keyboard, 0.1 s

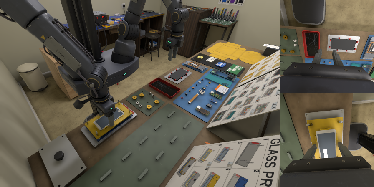R -149 482 385, 0 100 0, -71 0 71, 74. L 201 361 764, 0 100 0, 72 0 69, 35. Base. Camera 533, 1 65 76, 100 -1 0

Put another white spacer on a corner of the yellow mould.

R> d1 r5 w1
